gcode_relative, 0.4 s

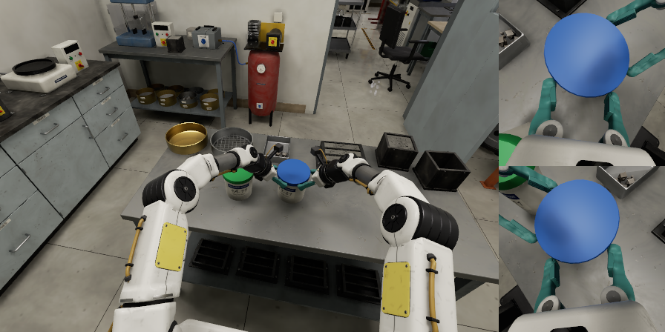R 673 -73 947, 38 53 -76, 88 -47 10, 72. L 672 31 944, 38 -56 -73, -87 -49 -8, 72. Camera 27 16 1581, 72 14 -68, 19 -98 0

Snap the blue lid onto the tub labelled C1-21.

T1 G91 G1 X6.2 Y-0.8 Z-2.1 A-1.4 B3.4 C0.0 S72.0
T2 G91 G1 X6.0 Y0.0 Z-5.0 A-1.6 B3.0 C0.1 S72.0
